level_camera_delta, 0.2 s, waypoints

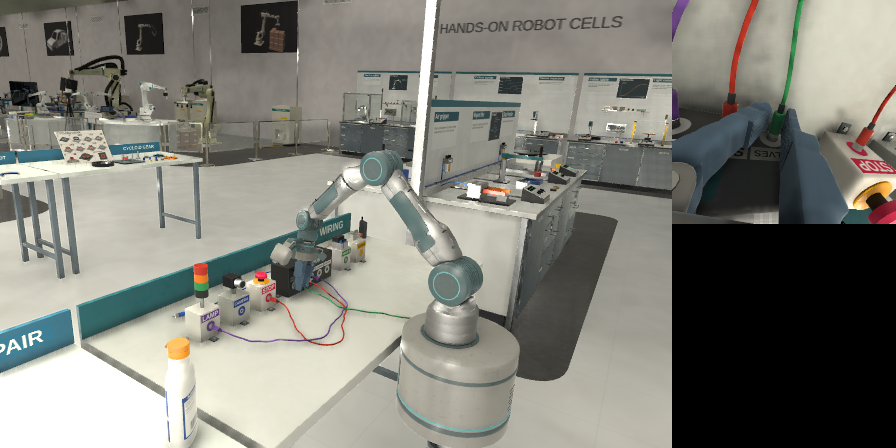R -108 691 1588, -12 98 -16, -54 -20 -82, 18. Base. Camera 736, 1 27 96, 100 -4 0

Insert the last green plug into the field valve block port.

R500500500499499501500 B500501500
